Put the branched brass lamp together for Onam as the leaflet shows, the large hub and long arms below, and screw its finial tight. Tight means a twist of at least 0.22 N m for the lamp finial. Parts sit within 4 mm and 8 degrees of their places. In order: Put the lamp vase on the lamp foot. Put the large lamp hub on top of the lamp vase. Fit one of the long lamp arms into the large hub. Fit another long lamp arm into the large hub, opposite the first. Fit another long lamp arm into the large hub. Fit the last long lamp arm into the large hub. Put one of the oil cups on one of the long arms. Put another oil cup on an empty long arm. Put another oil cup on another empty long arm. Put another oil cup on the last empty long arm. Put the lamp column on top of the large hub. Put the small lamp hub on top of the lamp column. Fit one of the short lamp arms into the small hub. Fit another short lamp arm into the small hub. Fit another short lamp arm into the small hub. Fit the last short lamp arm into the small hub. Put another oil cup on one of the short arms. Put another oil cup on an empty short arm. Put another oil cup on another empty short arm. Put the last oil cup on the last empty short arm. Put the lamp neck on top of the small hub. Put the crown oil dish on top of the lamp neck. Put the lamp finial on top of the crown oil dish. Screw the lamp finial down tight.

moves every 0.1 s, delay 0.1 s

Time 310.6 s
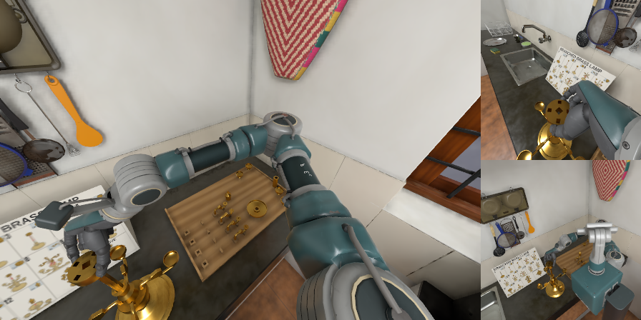C538 R423590282485586450405502532035t512512624i514581625m506545563r490543556l478542551e525550340 E460538

hold
R500501497
R500504497500500501500
R500508497
R500510498
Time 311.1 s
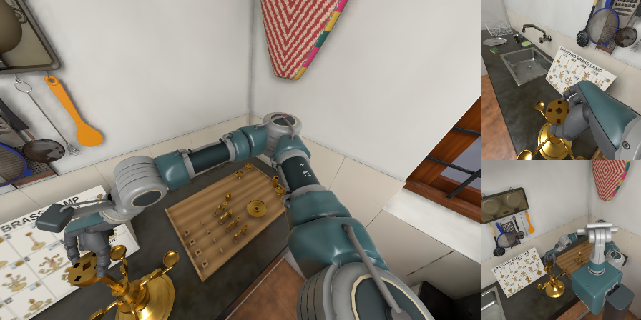C538 R423592281484585450405501532035t512512624i514581625m506545563r490543556l478542551e525551340 E460538

R500511498e500504500
R500510498e500504500
R500508498e501502500
R500506499e501505500
